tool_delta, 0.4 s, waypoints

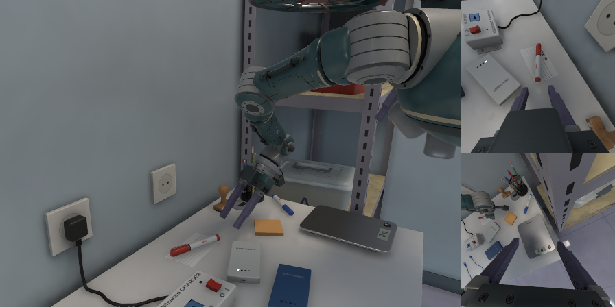R 410 141 821, -40 90 14, 84 30 46, 80. L 8 384 744, -54 78 -31, -65 -15 74, 42. Camera 434, 0 28 96, 100 -2 0

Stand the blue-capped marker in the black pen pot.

R500500500 L464492455496471459500
